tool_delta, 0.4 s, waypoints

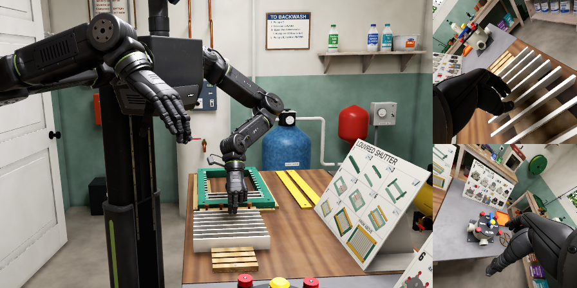R -97 126 668, 0 100 0, 86 0 -50, 81, tips 13 -10 103, 18 89 104, 3 90 105, -11 90 102, -24 88 86. L 41 453 1110, -1 100 8, -5 -8 100, 15, tips 13 -26 104, 20 -53 106, 6 -54 105, -8 -34 55, -18 -33 50. Base. Camera 539, 0 21 98, 100 2 0

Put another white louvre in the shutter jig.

R500500500500500500500 L512391508525499499499t500500500m500500500r500500499l500500500 B500500500
